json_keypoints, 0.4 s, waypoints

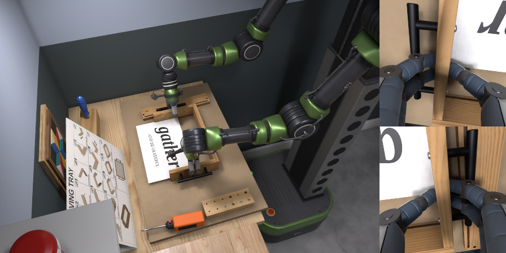R 591 -181 918, -1 -8 -100, -2 -100 8, 9, tips 0 -14 145, 12 12 146, -12 12 146. L 596 123 919, 0 10 -100, -2 -100 -10, 9, tips 0 13 144, 12 -13 146, -12 -13 146. Base. Camera 769 755 1951, -17 -62 -77, -96 29 -3
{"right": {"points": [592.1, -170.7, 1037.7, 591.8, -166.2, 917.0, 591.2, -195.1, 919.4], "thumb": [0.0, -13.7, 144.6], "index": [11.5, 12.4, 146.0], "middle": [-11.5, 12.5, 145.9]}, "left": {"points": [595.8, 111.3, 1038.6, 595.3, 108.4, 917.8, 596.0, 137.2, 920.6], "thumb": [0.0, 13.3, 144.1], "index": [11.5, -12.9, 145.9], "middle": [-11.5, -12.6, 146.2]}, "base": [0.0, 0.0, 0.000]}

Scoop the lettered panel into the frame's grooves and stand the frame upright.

{"right": {"points": [631.9, -171.6, 1037.7, 631.4, -171.8, 917.3, 631.0, -191.7, 919.0], "thumb": [0.0, 18.6, 126.4], "index": [11.5, -18.2, 127.7], "middle": [-11.5, -18.0, 127.5]}, "left": {"points": [636.6, 110.2, 1038.7, 636.3, 111.8, 918.3, 636.8, 131.7, 920.2], "thumb": [0.0, -17.7, 126.1], "index": [11.5, 15.4, 130.7], "middle": [-11.5, 19.2, 126.8]}, "base": [0.1, 0.1, 0.000]}
